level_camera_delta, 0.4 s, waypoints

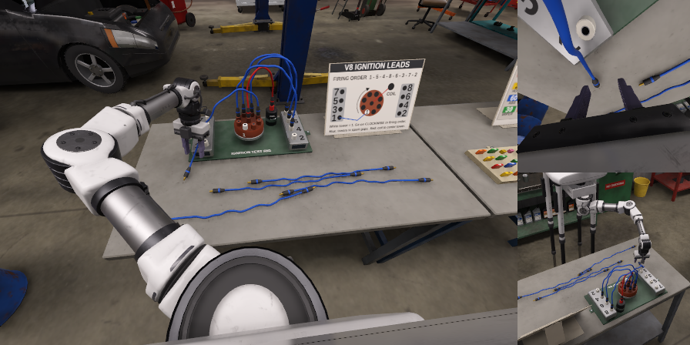R -244 521 504, -9 96 -27, 96 1 -29, 50. Base. Head -6 52. Camera 613, 0 79 62, 100 0 0

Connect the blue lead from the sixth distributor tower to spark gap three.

R472524478483505503500 B500500500
